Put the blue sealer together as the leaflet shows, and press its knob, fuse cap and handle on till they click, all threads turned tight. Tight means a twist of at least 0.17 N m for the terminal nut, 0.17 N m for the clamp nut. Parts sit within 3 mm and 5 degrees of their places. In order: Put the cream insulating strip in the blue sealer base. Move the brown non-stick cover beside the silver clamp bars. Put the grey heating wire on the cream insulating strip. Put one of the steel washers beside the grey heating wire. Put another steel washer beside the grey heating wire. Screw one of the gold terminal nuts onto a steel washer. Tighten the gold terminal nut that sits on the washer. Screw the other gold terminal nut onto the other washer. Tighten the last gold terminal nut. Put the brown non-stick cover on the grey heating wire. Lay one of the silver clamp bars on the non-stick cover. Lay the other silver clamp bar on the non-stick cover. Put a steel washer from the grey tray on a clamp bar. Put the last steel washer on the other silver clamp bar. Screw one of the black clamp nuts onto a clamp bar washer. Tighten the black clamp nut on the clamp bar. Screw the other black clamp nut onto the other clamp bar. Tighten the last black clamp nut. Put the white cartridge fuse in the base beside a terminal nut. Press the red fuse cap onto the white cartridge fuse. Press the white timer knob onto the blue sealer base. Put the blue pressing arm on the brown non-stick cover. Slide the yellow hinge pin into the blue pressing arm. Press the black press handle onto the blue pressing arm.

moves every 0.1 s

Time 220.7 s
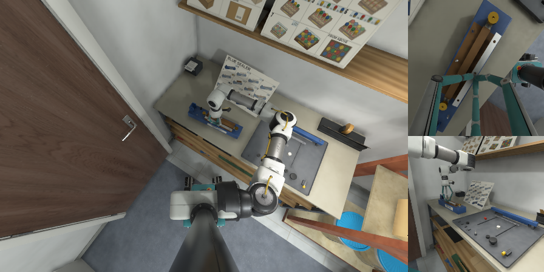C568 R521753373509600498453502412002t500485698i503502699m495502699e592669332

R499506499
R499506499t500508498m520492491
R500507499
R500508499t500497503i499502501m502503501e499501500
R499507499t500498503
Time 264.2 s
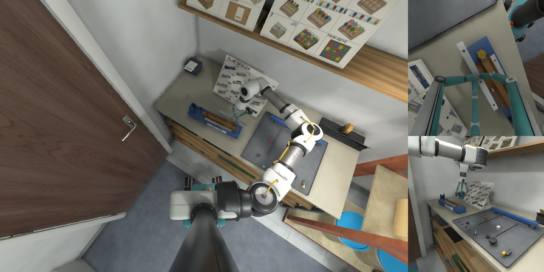C568 R551746382492599493400492499006t500493696i512508699m495500696e614667316

R439515519501493503500
R454516514501495502500
R470516509501497502500
R485512503
R494508500
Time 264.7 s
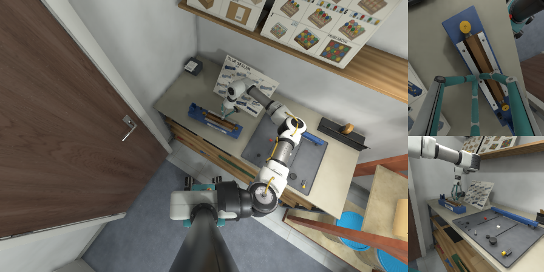C569 R536752386489599493401489493006t500493696i512508699m495500696e602671325

R498504499
hold
hold
hold
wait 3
R500501499500499499500
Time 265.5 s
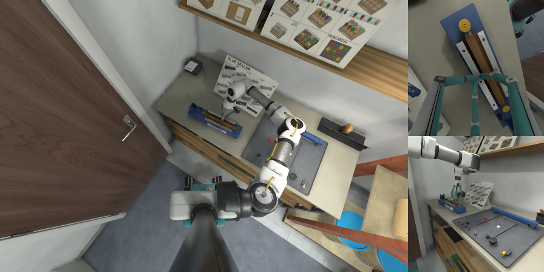C568 R536753387489599493401489493006t500493696i512508699m495500696e602672325

R501503499499499499500
R501504499
R500505499
R499506499
R499507499
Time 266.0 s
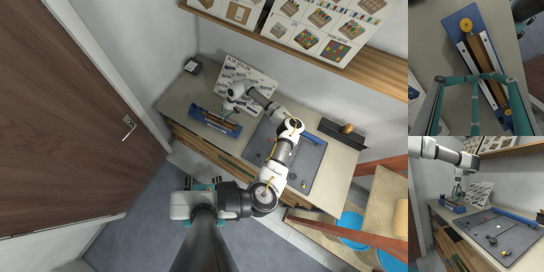C568 R536756387490599492401489493006t500493696i512508699m495500696e601673325

R499507499
R499505499
R499503499
hold
hold
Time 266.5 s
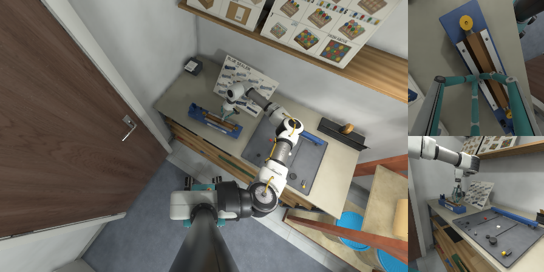C568 R536758387490599492401489493006t500493696i512508699m495500696e601674325

hold
hold
Rt500504499i486491494m506500498
Rt500495501i497497498m496506501
Rt500488503i504501500m489510504
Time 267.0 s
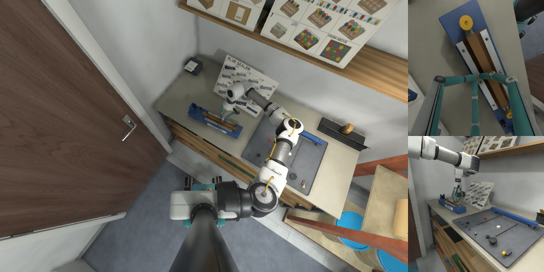C568 R536758387490599492401489493009t500490697i512508699m492502696e601674325

Rt500488503i505502501m488511504
Ri506503501
R499497499i504502501m497502500
R499487498
R499477498i503501501m501499500
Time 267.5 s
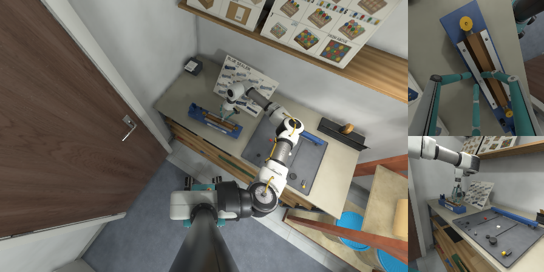C569 R536756387490599492401489493028t500480700i518510700m482511699e601674325

R499478499i501500500
R499487499i499500500
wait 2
R499498499
hold
Rt500496501i503502501m496502501
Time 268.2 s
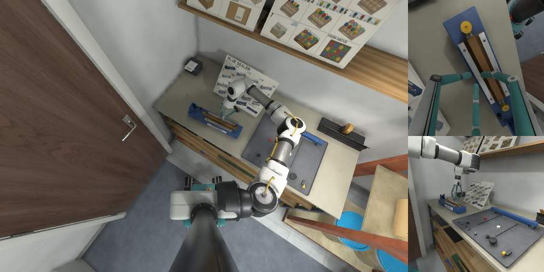C568 R536752387490599492401489493027t500480700i517510700m483510700e602671325

Rt500478505i519511505m481511505
Rt500453505i543524505m457525505
Rt500444500i555532499m445532499
Rt500450494i545526494m455526494
hold
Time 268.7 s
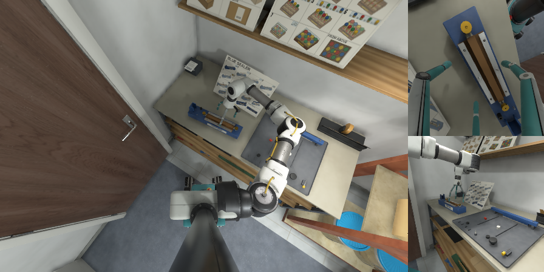C568 R536752387490599492401489493158t500416702i575543702m425543702e602671325

Rt500487497
hold
hold
R512498494t500507500i495497500m505497500
R525497488501500499500t500513500i490494500m510494500
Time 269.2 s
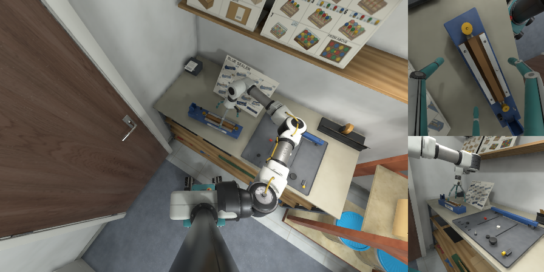C569 R537752386490599492401489493175t500405699i582547699m418547699e602671325

R538496483t500513500i490494500m511494500
R544495480501500499500t500512500i490494500m510494500
R547495479t500513500i490494500m510494500
R548495478500501498500t500512500i490494500m510494500
R548495477t500512500i490494500m510494500
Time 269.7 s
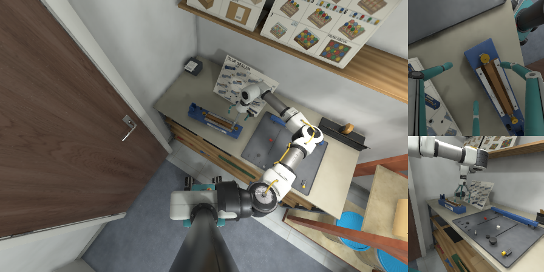C568 R558750378492599494401491493129t500430699i562536699m438536699e616669313

R548496478501501498500t500513500i490494500m510494500e530490467
R548497478t500513500i490494500m511494500
R548499478501500498500t500512500i490494500m511494500
R548501478t500512500i489494500m511494500
R548503478500500498500t500512500i489494500m510494500
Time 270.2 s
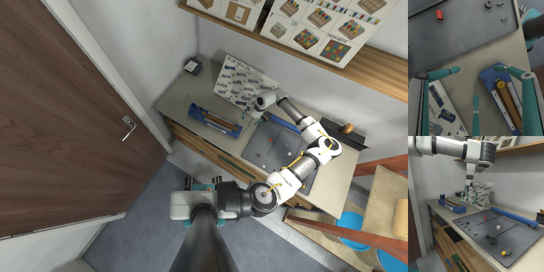C568 R577750370494600496400493494094t500449699i547527699m453527699e628665298

R548505479t500512492i490494500m510494498
R547506479501500498500t500512480i490494489m510494488
R547508479t500512470i490494480m510494479
R547510478501501498500t500511478i490494471m510494472
R547511478t500511489i491495479m509495480
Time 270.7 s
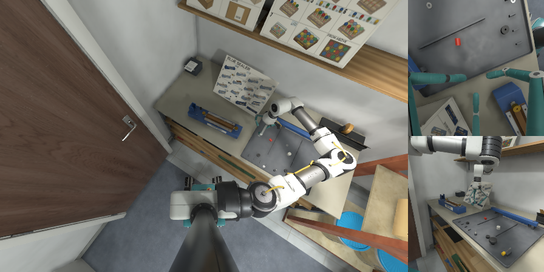C568 R600754360496600496400496494046t500472668i527515673m474515672e636663284

R547511479t500511498i491495489m509495490
R547512479501500498500t500507500i492495498m508495498
R547512479t500505500i495497500m504497500
R546512478501500498500t500503500i496497500m504498500
R546511479t500501499i499499499m501500499
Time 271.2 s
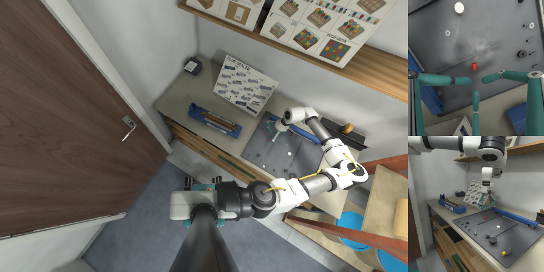C568 R620760352498600497400498494025t500483667i517509668m483510667e640661271

R547511479501501498500t500504498i495498498m505498498
R547511479t500501500i499500500m500500501
R547513478t500503499i497498499m503498499
R545514479501500499500t500499501i500500501m500499501
R544517480501500498500
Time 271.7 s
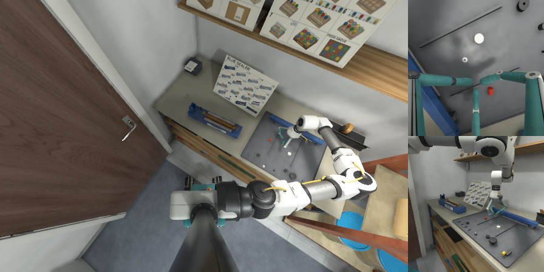C568 R640766343499600498400499495019t500485667i514508667m486508667e641658262

R541519482m500500501
R530521486
R518521491501500499500
R507517495
R502511497
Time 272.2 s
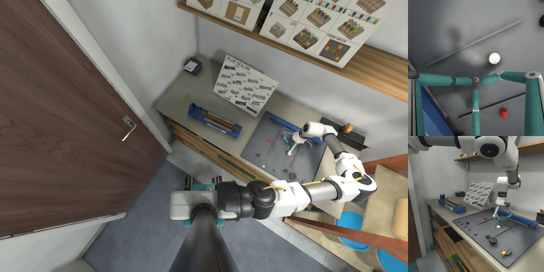C568 R651775338501600499400500495020t500484667i514508667m486508667e641659260

hold
hold
hold
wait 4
R498507500501501500500
R498514500501501501500
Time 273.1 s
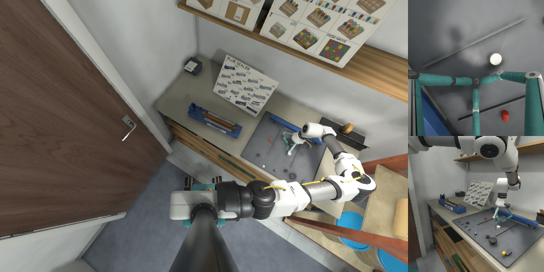C568 R651777339501600500400501495020t500484667i514508667m486508667e641659261

R498516500
R499511499
hold
Rt500499501
hold
Rt500501501i498499500m502499500
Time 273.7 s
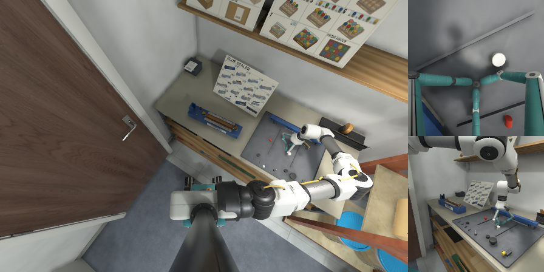C568 R651781339500600500400500496019t500484666i514508667m486508667e641661263

Rt500504501i496498500m504498500
Rm504498500
Rt500504501i496497500m504498500
Rt500504501i496497500m504498500
Rt500504501i496497500m504498500
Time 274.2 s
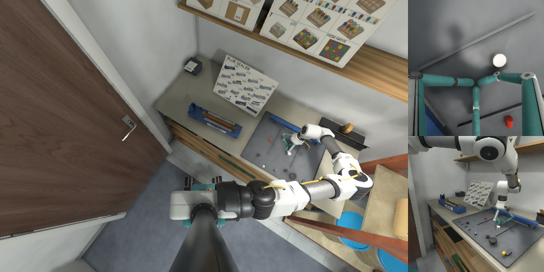C568 R652781339500600500400500496008t500489667i509505668m491505668e641661263

Rt500504501i499500500m500499500
Rt500501501
Rt500502498i496498497m504498497
Rt500505496i492495495m508496495
Rt500508496i490494494m511494494
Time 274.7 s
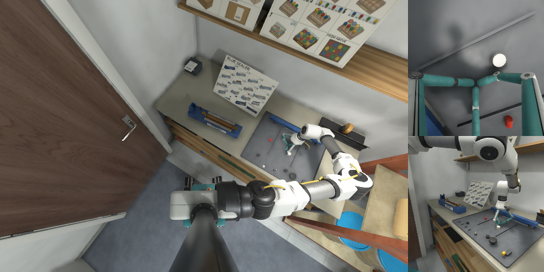C568 R651781339500600500400500496008t500489666i509505667m491505667e641661263

R497497499t500508496m511495494
R497492499
R498482499
R499475499
R499478499
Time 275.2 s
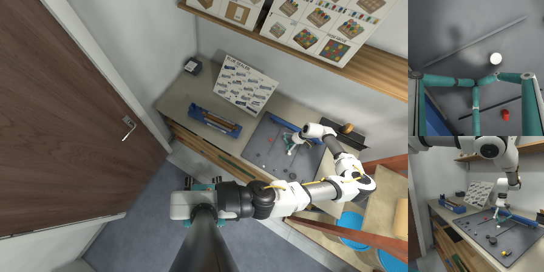C568 R651775339500600500400500496008t500490666i509505667m491505667e641659261

hold
hold
hold
R486496502500495500500
R471493506500488500500
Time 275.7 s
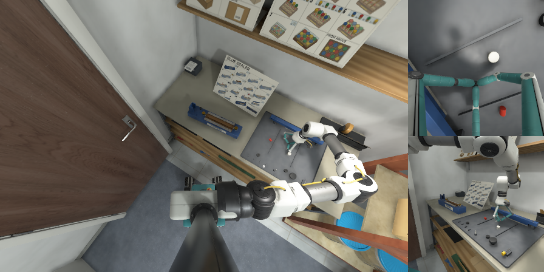C568 R649773339500600500400500493008t500490666i509505667m491505667e641659260

R452489512500480500500
R440486516500475500500
R432485517500471500500
R430484518500470500500e496506523
R430485518500470500500e495505526
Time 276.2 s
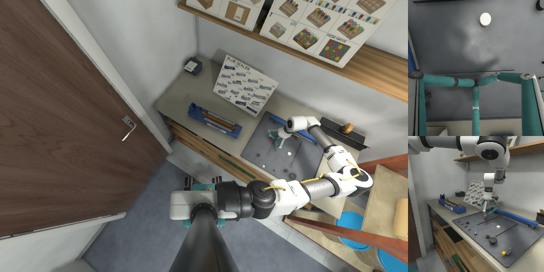C568 R626769346500600500409500459008t500490666i509505667m491505667e641660265

R430484518500470500500
R429484518500470500500
R429484517500470500500
R429484518500470500500
R430485517500470500500
